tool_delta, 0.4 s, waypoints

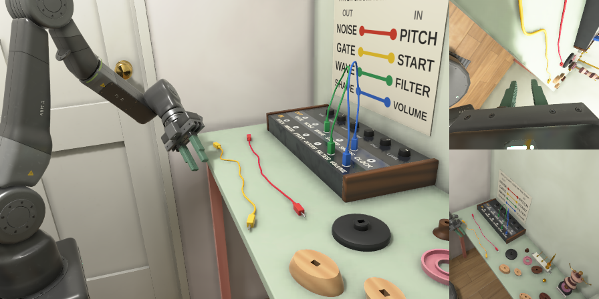R -97 373 841, 41 62 -66, 72 -67 -18, 28. Base. Camera 401, -3 38 92, 100 8 0

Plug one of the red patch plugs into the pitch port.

R516520483532491537500 B500500500
